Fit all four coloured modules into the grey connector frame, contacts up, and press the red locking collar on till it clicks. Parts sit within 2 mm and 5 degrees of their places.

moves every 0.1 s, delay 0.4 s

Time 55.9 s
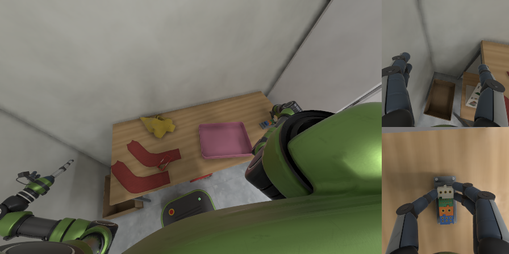C557 R657691390533594508531497405025t500479645i512521646m488520647e585635306 L326661295461551577590502544126t500575645i512426647m488426647e414652228

hold
Rt500508498i500492498m500492498
R500500500t500503499i500497499m500497499
R500499500t500499500i500501500m500501500
R500497500t500498500i500502500m500502500
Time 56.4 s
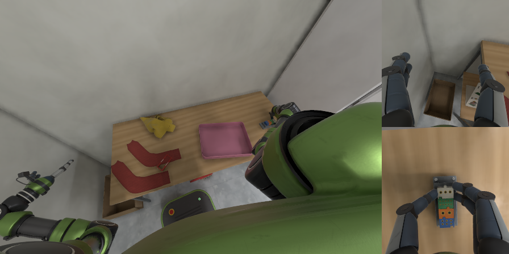C557 R657693390533594508531497405025t500479645i512521646m488520646e585635306 L326661296461551577590502544126t500575645i512426647m488426647e414652228

R499492499500499500500t500497500i500503500m500504500
R496487499500498498500t500496500i500504500m500504500
R483480498499493494500t500488500i500512500m500512500
R467477497497486489500t500481500i500519500m500519500
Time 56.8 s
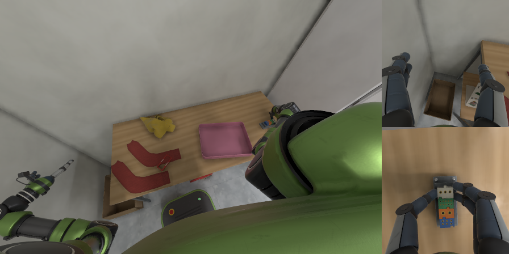C557 R657693390533594508531496405028t500477645i512523647m488522646e585635306 L326661296461551577590502544126t500575645i512426647m488426647e414652228

R446476494495478482500t500475500i500524500m500525500
R430476491493472476500t500473500i500527500m500527500
R419476485490470473500t500476500i500525500m500525500
R414476480488470473500t500484499i500517499m500517499
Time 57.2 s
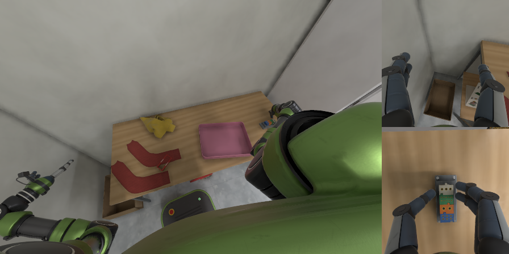C557 R653688390537592509537494407050t500466645i512533647m488533647e581638304 L326661295461551577590502544126t500575645i512426647m488426647e414652228

R413477477486473476500
R413480475484476480500t500497500
R413484476483479485500
R412488477483479490500m500501500
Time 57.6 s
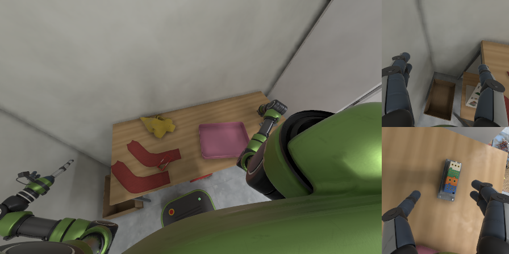C557 R630680387557580516559472424110t500436646i512563647m488563647e564649293 L326661295461551577590502544126t500575645i512426647m488426647e414652228

R412491478485478495500
R412492477487475499500
R413492476491472502500
R414492474493470504500
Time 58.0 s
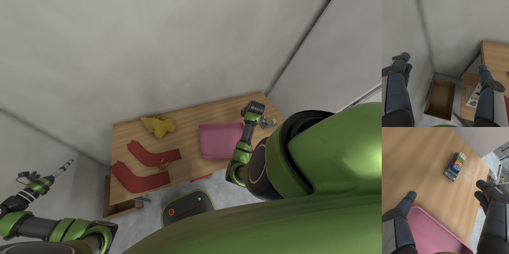C557 R603674380568571519568449448116t500433646i512566646m488566646e552654283 L326662296461551577590502544126t500575645i512426647m488426647e414652228

R414492472495468506500
R415493470496467507500
R415494469496466508500
R416496468496466508500
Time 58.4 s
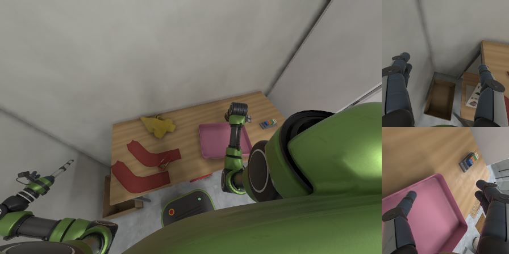C557 R574672373561573529579444476116t500433646i512566646m488566646e546655274 L326662295461551577590502544126t500575645i512426647m488426647e414652228

R417499468495467509500
R417503467494469510500
R418508467493471510500
R418512466491472510500
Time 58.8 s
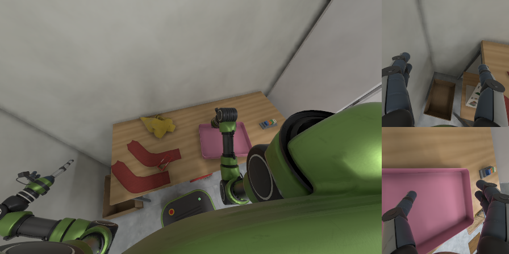C557 R547670365542579545586449509116t500433646i512566646m488566646e545656265 L326662296461551577590502544126t500575645i512426647m488426647e414652229

R419517466489474509500
R420521465487477508500
R421525464485480507500
R423527462483482506500
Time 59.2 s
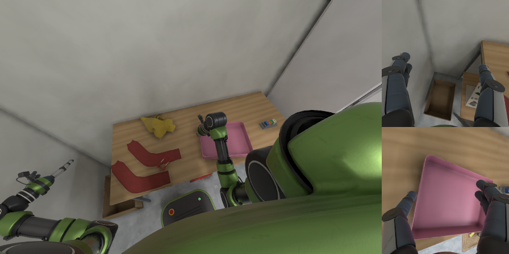C557 R523671356521584550583457536116t500433646i512566646m488566646e546656261 L326662296461551577590502544126t500575645i512426647m488426647e414652229

R427529461482484505500
R431529461482487503500
R438527461482489501500
R444525461483491499500
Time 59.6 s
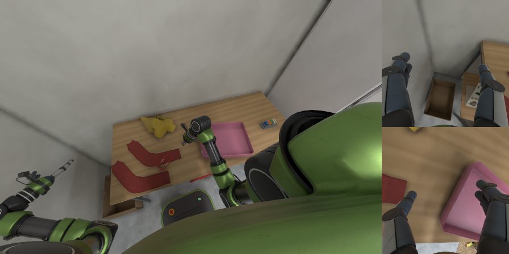C557 R494679344502592539573472563116t500433646i512566646m488566646e545656264 L326662296461551577590502544126t500575645i512426647m488426647e414652229

R451522462484492498500
R457520464485494498500
R463517467487495497500
R469514470489496497500
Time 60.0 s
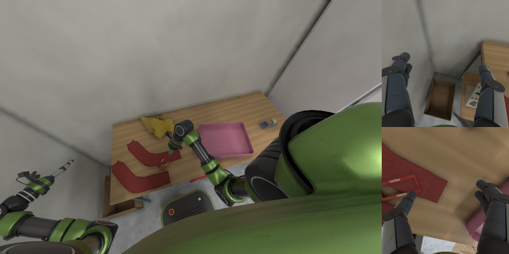C557 R473688331496598521564486576116t500433646i512566646m488566646e540656270 L326662296461551577590502544126t500575645i512426647m488426647e415652229

R477510476491497498500
R484507482494498498500
R491504489496498499500
hold
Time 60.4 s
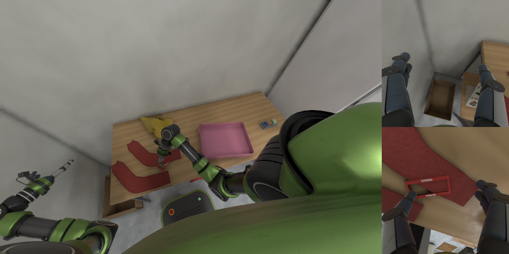C557 R461693321499600508559494581116t500433646i512566646m488566646e535655273 L326662296462551577590502544126t500575645i512426647m488426647e415652229

hold
hold
hold
hold
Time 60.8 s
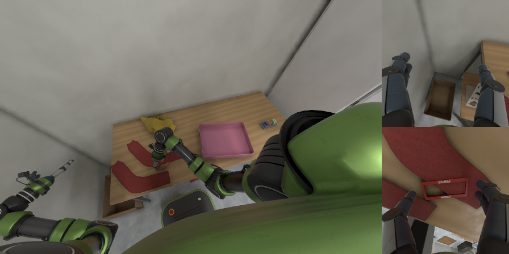C557 R456696316501600501556499583116t500433646i512566646m488566646e531654275 L326662296462551577590502544126t500575645i512426647m488426647e415652229

hold
R502500500
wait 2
R504502499
R505505499500501501500
R505509499
R504512499
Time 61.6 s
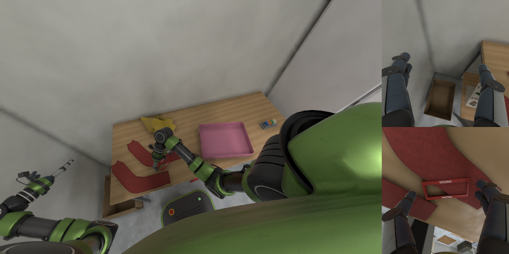C557 R456696316501600501556499583116t500433646i512566646m488566646e531654275 L326662296462551577590502544126t500575645i512426647m488426647e415652229

R503512499
R502510499
hold
hold
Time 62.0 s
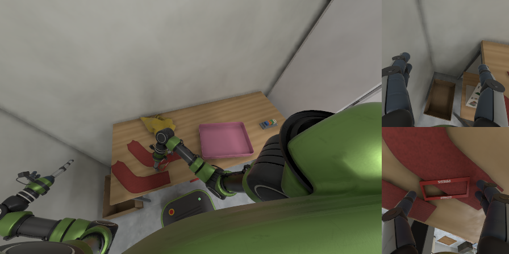C557 R457698316500600501557499582116t500433646i512566646m488566646e532654275 L326662296462551577590502544126t500575645i512426647m488426647e415652229

hold
hold
Rt500508500i500491500m500491500
Rt500512500i500488500m500487500
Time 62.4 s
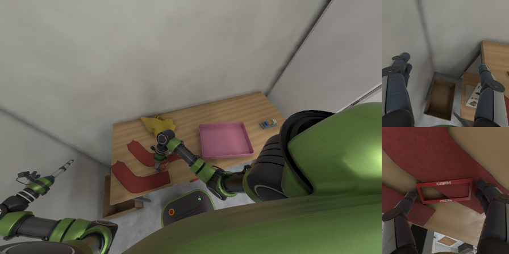C557 R457701315500600500557500582116t500433646i512566646m488566646e533655274 L326662296462551577590502544126t500575645i512426647m488426647e415652229

Rt500512500i500487500m500487500
Rt500511500i500487500m500487500
Rt500504501i500496501m500496501
Rt500513501i500491501m500490501
Rt500523501i500484502m500484502
Rt500526500i500481501m500481501
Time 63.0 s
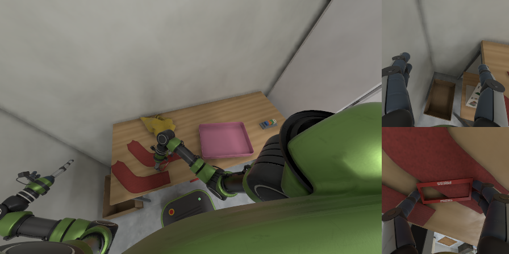C557 R457701316500600501557499582099t500442645i512557646m488557646e533655274 L326662296462551577590502544126t500575645i512426647m488426647e415652229

Rt500526500i500479501m500479501
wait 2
R501496500
R502489500
R505478501502499502500
R512469503505498505500
R529465508513496510500
R547465514521494514500
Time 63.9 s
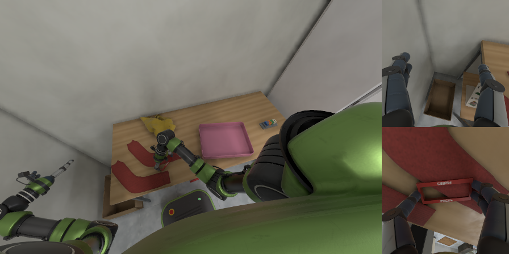C557 R457700315500600501557499582096t500443645i512556646m488557646e533655274 L326662296462551577590502544126t500575645i512426647m488426647e415652229

R566469520529491517500
R578474525533488516500
R585478527535486511500
R587481529535485505500
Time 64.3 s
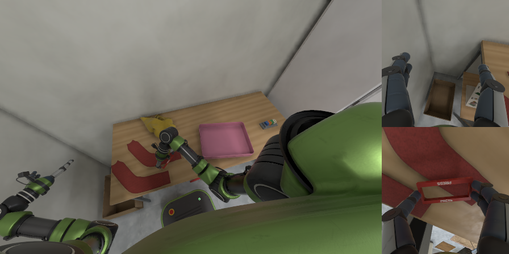C557 R462691317494599508555497584096t500443645i512556646m488557646e536655272 L327662296462551577590502544126t500575645i512426647m488426647e415652228

R587484529532484498500
R588486530529483492500
R588488531526481486500
R588490531523480482500
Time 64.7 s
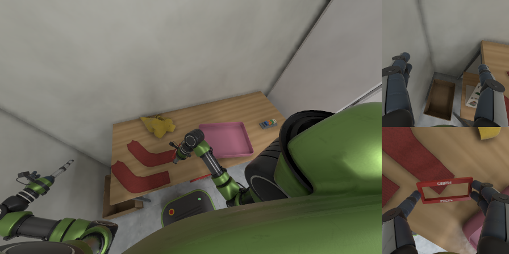C557 R488682327473586543544471585096t500443645i512556646m488556646e554654248 L326661296462551577590502544126t500575645i512426647m488426647e414652229

R588492532520478478500
R588494532518477475500
R588495532517475472500
R589497532516474471500
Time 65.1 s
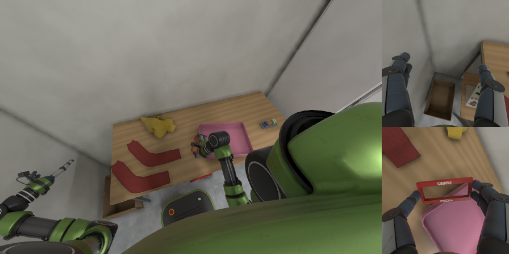C557 R516677337470573561523443579096t500443645i512556646m488556646e550652236 L326662296462551577590502544126t500575645i512426647m488426647e414652229

R589499532515473469500
R590500532514472469500
R590502532512471468500
R591503533511471468500
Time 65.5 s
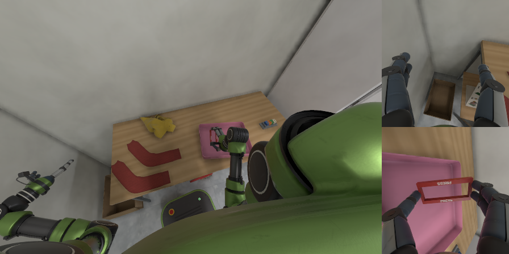C557 R543675348472568568485427567096t500443645i512556646m488556646e541654242 L326662296462551577590502544126t500575645i512426647m488426647e414652229

R591505533509471468500
R591506534507471468500
R591507534504472468500
R590508534500473468500
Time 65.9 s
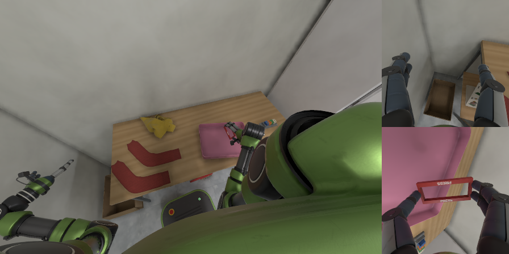C557 R571675358472567568443431544096t500443645i512556646m488556646e541656255 L326662296462551577590502544126t500575645i512426647m488426647e414652229

R589510534494474469500
R588511534488474469500
R586512535480475470500
R582512534475476472500
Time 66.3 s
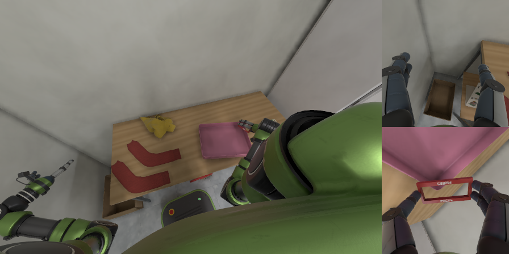C557 R599677368474573563413454517096t500443645i512556646m488556646e550656270 L326662296462551577590502544126t500575645i512426647m488426647e414652229

R575513532471478476500
R566513529470481480500
R554513524472484485500
R543511520476487489500
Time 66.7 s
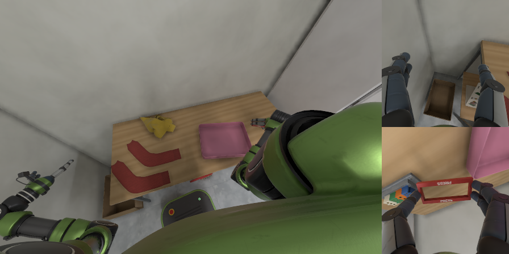C557 R626682378484589543401485495096t500443645i512556646m488556646e565650288 L326661296462551577590502544126t500575645i512426647m488426647e414652229

R530509513482491493500
R519506509488494495500
R510503504493497497500
hold
